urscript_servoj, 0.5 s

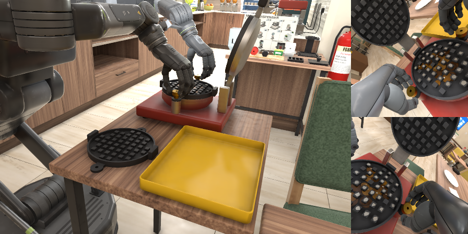R joints 100 8 -91 96 54 -87 89, 519 73 866, 0 1 -100, 100 2 0, 31, tips 16 24 124, 21 70 126, 4 70 125, -12 70 122, -28 72 109. L joints 120 67 -116 113 74 -50 37, 518 281 865, 0 1 -100, -96 29 0, 31, tips 15 -23 124, 21 -70 125, 4 -70 125, -12 -70 122, -28 -72 109. Torso joints 188. Base. Camera 784 -612 1116, -33 85 -42, 92 38 5
servoj([1.7496, 0.1403, -1.5913, 1.6747, 0.9422, -1.5127, 1.5492]) # right
rq_move(172) # right
set_thumb([0.016, 0.024, 0.124]) # right
set_index([0.021, 0.070, 0.126]) # right
set_middle([0.004, 0.070, 0.125]) # right
set_ring([-0.012, 0.070, 0.122]) # right
set_little([-0.028, 0.072, 0.109]) # right
servoj([2.1018, 1.1649, -2.0179, 1.9793, 1.2876, -0.8758, 0.6371]) # left
rq_move(172) # left
set_thumb([0.015, -0.023, 0.124]) # left
set_index([0.021, -0.070, 0.125]) # left
set_middle([0.004, -0.070, 0.125]) # left
set_ring([-0.012, -0.070, 0.122]) # left
set_little([-0.028, -0.072, 0.109]) # left
set_torso([0.188])
set_base([0.000, 0.000, 0.0000])

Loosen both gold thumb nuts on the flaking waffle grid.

servoj([1.7774, -0.1108, -1.6070, 1.3576, 1.0899, -1.9184, 2.1389]) # right
rq_move(197) # right
set_thumb([0.015, 0.027, 0.124]) # right
set_index([0.021, 0.064, 0.125]) # right
set_middle([0.004, 0.064, 0.125]) # right
set_ring([-0.012, 0.065, 0.122]) # right
set_little([-0.028, 0.067, 0.109]) # right
servoj([1.9056, 1.1397, -1.7771, 1.6817, 2.0076, -0.9733, -0.6569]) # left
rq_move(197) # left
set_thumb([0.015, -0.029, 0.124]) # left
set_index([0.021, -0.066, 0.125]) # left
set_middle([0.004, -0.066, 0.125]) # left
set_ring([-0.012, -0.065, 0.122]) # left
set_little([-0.028, -0.067, 0.109]) # left
set_torso([0.185])
set_base([0.000, 0.000, 0.0001])
